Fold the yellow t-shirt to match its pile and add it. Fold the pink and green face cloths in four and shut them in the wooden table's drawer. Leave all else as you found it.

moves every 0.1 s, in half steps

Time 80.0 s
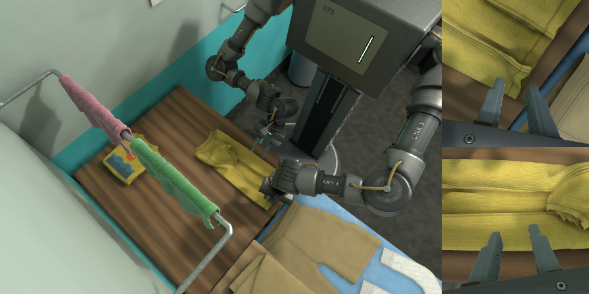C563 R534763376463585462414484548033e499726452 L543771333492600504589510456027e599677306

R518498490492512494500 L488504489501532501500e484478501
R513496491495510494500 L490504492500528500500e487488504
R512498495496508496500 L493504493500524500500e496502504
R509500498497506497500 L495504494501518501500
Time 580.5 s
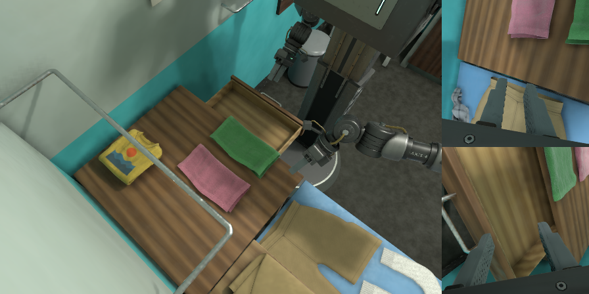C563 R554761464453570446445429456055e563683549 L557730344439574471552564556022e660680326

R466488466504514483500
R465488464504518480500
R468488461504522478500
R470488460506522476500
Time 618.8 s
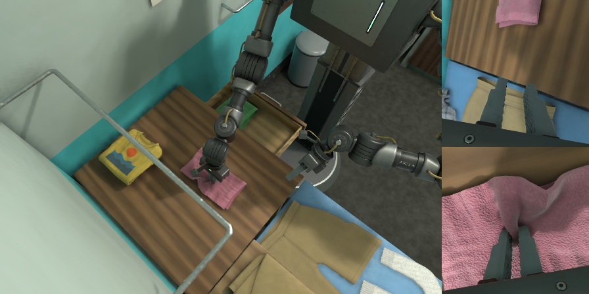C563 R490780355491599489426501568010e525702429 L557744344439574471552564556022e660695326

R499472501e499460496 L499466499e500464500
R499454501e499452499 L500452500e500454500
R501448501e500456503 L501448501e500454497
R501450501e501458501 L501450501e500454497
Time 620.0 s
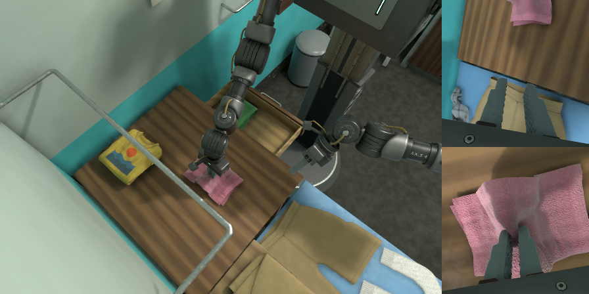C563 R489766355491599489426501568010e525686428 L557730344439574471552564556022e660680326

R504468504
R505460506
R504458504
R505460506
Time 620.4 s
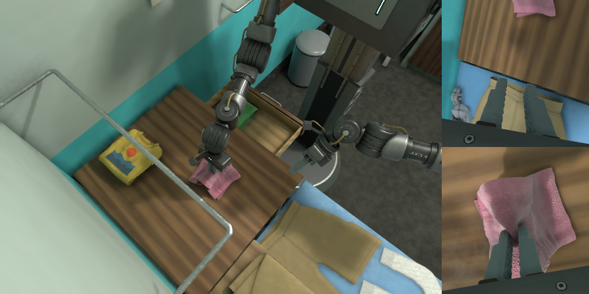C563 R491757357491599489426501568010e527690432 L557730344439574471552564556022e660680326

R505460503
R505458503
R505460503501500501500
R504460504
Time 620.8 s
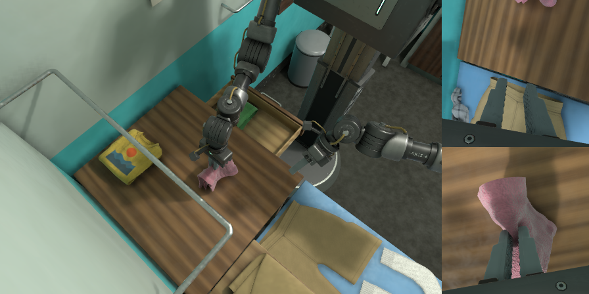C563 R492749357490599490426500568010e528692434 L557730344439574471552564556022e660680326

R504462504
R503476503
hold
R500498500
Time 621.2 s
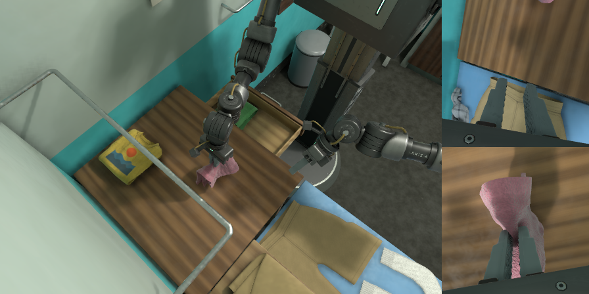C563 R492745358490599490426500568010e528692435 L557730344439574471552564556022e660680326

hold
hold
hold
hold
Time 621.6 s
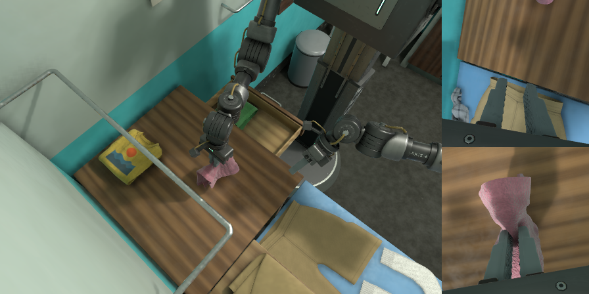C563 R492745358490599490426500568010e528692435 L557730344439574471552564556022e660680326

hold
hold
hold
hold
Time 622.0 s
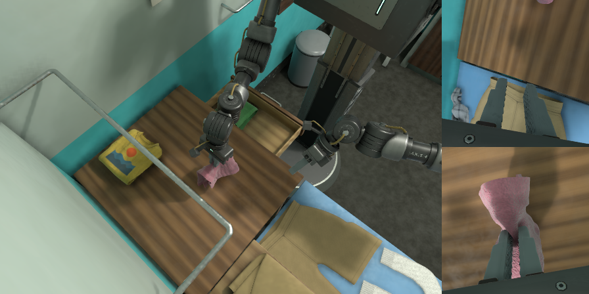C563 R492745358490599490426500568010e528692435 L557730344439574471552564556022e660680326

hold
hold
hold
hold
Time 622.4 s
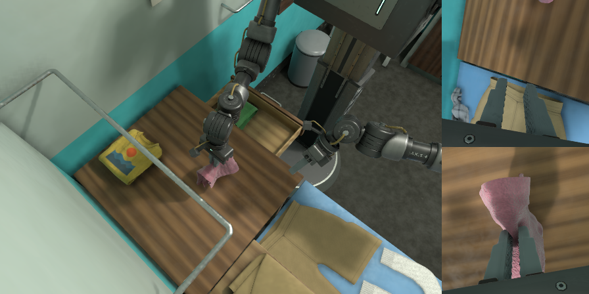C563 R492745358490599490426500568010e528692435 L557730344439574471552564556022e660680326

hold
hold
hold
hold
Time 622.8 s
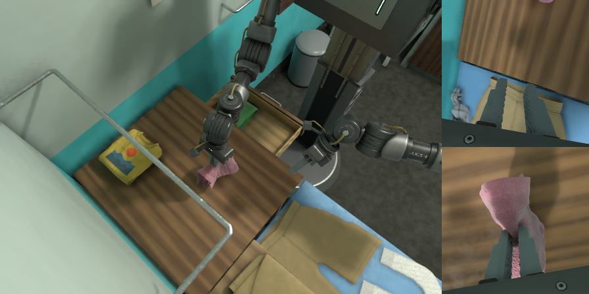C563 R492745358490599490426500568010e528692435 L557730344439574471552564556022e660680326

R500500500
hold
hold
hold
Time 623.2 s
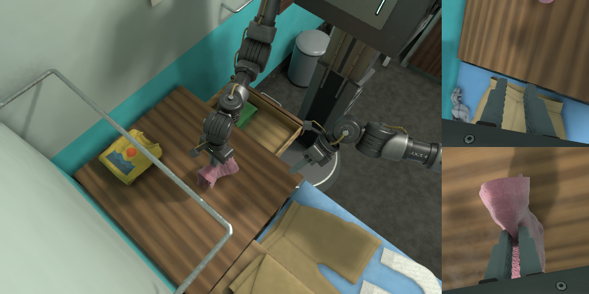C563 R492745358490599490426500568010e528692435 L557730344439574471552564556022e660680326

hold
hold
hold
hold
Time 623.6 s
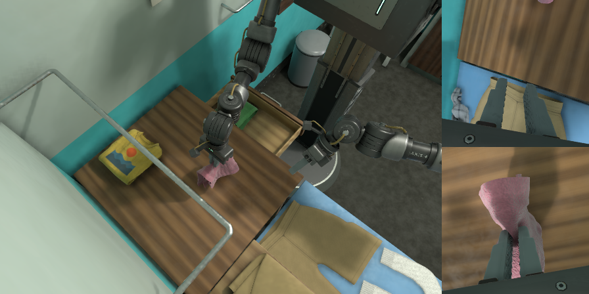C563 R492745358490599490426500568010e528692435 L557730344439574471552564556022e660680326

hold
hold
hold
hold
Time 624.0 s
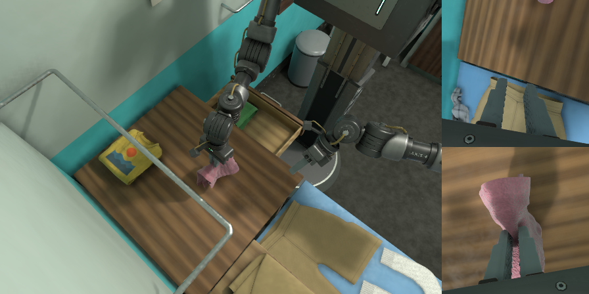C563 R492745358490599490426500568010e528692435 L557730344439574471552564556022e660680326

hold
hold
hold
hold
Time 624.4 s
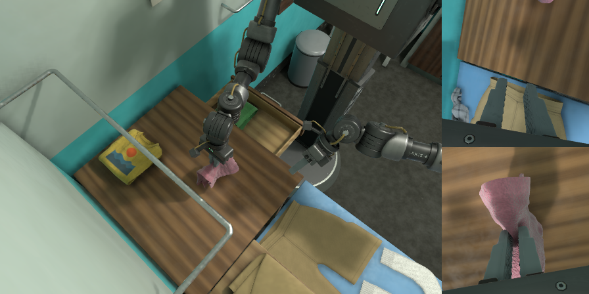C563 R492745358490599490426500568010e528692435 L557730344439574471552564556022e660680326

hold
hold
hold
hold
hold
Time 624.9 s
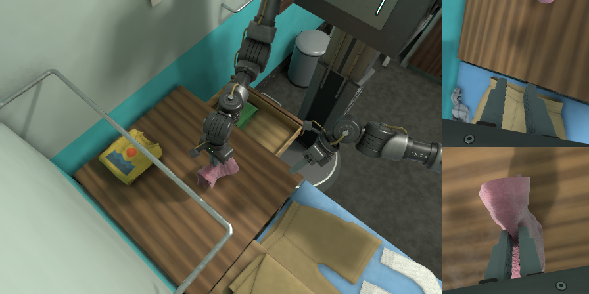C563 R492745358490599490426500568010e528692435 L557730344439574471552564556022e660680326

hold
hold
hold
R533498519 L506496495
R565498536 L512494489499498499500
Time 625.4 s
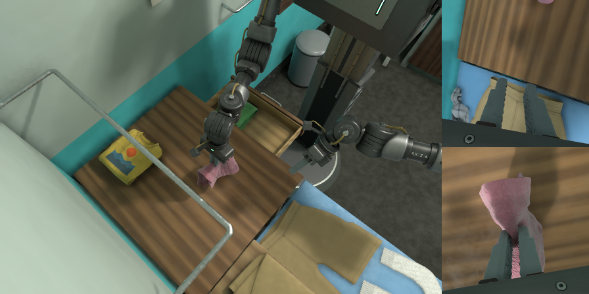C563 R494744359490599490426500568010e529694437 L557730343439574472552564556022e661680326

R578498545 L515494489
R577496547 L515494489
R576498542 L513494488499498499500
R573500539500500500500 L512494486
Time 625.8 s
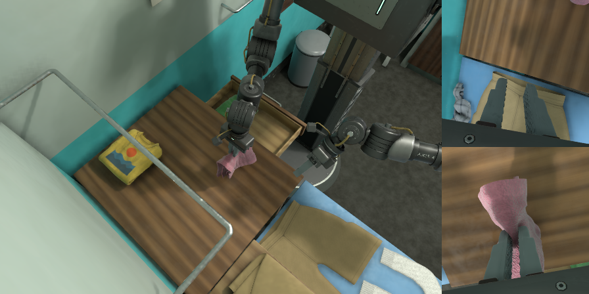C563 R511744368490599489426500568010e536701448 L560728341440574470552564556022e663678324

R569500538 L513496488499498499500
R569500538 L513496488499498499500
R567498536499500499500 L515496489499498499500
R568498533 L513494488499498499500
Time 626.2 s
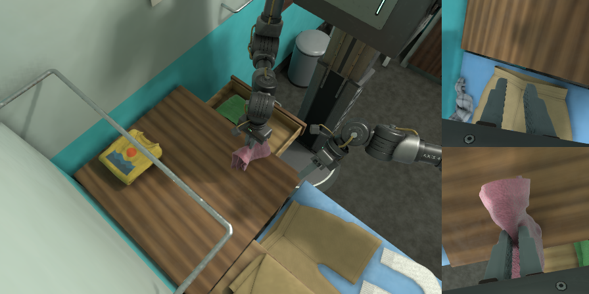C563 R526744376490599489426500568010e539705458 L563728338442575468552564557022e665676323

R566500532 L513494488499498499500
R565502530499500499500 L513496488499498499500
R566502529497500497500 L513496488497498497500
R566500529 L515496487
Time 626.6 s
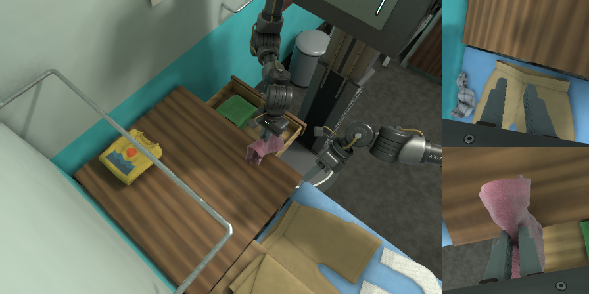C563 R540744382490599487426502568010e541707465 L566727335443575467552564556022e667674322

R568500528499500496500 L515494487499498499500
R565500528 L515494487499498499500
R564502526497500497500 L515496487499498499500
R561502523 L513496488499498499500
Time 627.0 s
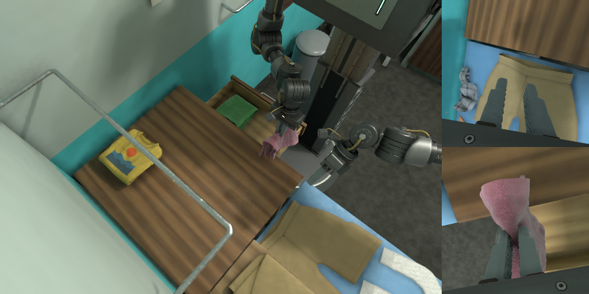C563 R554744388492599486427504568010e542708469 L569725332444575465552564556022e670671321

R557502521497498497500 L512496492499498499500
R551502521499498496500 L509496492497498497500
R543504518499500496500 L506498495497498497500
R540504515497500497500 L504498496499498499500
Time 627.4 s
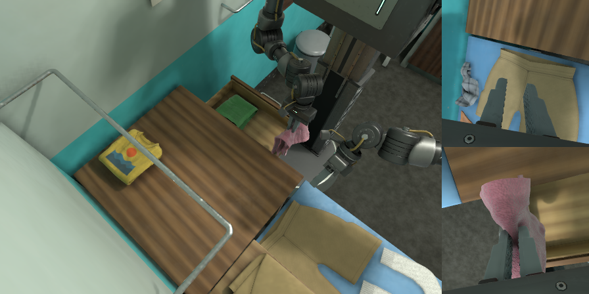C563 R565745392494599485426506567010e542708471 L571725331446576463552564556022e671670320

R536510513495500494500
R532516512493500490500
R529526511492500488500
R526532508492500488500
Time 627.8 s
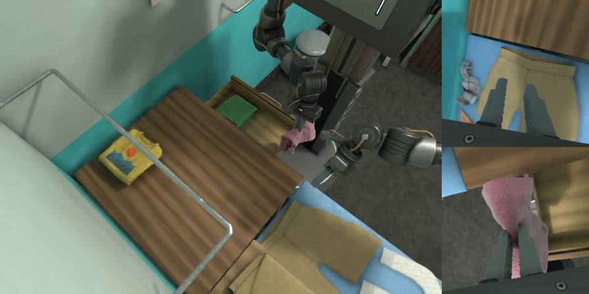C563 R572748394500598481427513567010e545709476 L572725331446576463552564556022e671670320

R521536505493500490500
R514536504492500491500
R507534502492500491500
R501532501492500491500
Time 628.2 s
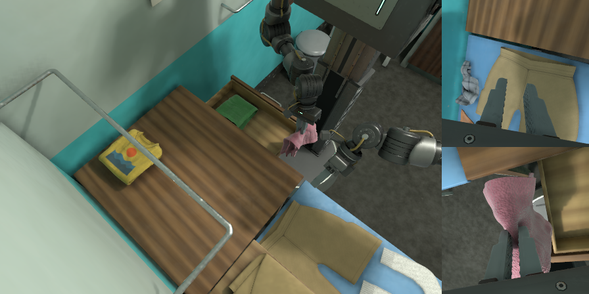C563 R576756395507597476428522566009e553710484 L572725330446576463552564556022e671670320

R497528503492500491500
R494528505490500492500
R491530508490500492500
R490528509492500491500
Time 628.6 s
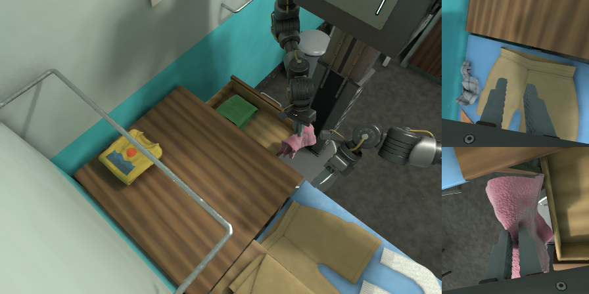C563 R574762396513594470430530564009e564709491 L572725331446576463552564556022e671670320

R494516508
hold
hold
hold
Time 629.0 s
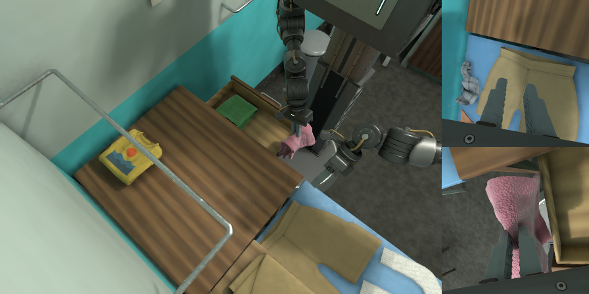C563 R574764397515594468430533564009e569708492 L572725331446576463552564556022e671670320

hold
L500500500
hold
hold
